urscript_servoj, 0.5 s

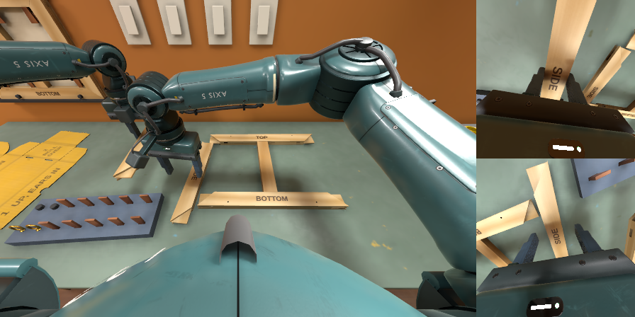R joints 102 -10 -97 80 -77 83 -84, 373 144 883, 1 0 -100, 13 99 0, 72. L joints 119 48 -123 93 -71 79 37, 494 282 905, 0 -1 -100, -1 -100 1, 42. Torso joints 289. Base. Head 0 47. Camera 109 0 1216, 68 0 -73, 0 -100 0
servoj([1.7825, -0.1820, -1.6998, 1.3987, -1.3486, 1.4477, -1.4611]) # right
rq_move(89) # right
servoj([2.0783, 0.8386, -2.1408, 1.6170, -1.2352, 1.3828, 0.6441]) # left
rq_move(159) # left
set_torso([0.289])
set_base([0.000, 0.000, 0.0000])
set_head([0.0001, 0.8219])

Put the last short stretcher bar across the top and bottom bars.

servoj([1.7123, -0.1861, -1.7744, 1.4137, -1.4083, 1.3929, -1.4575]) # right
rq_move(121) # right
servoj([2.0783, 0.8381, -2.1407, 1.6166, -1.2352, 1.3832, 0.6423]) # left
rq_move(182) # left
set_base([0.000, 0.000, -0.0001])
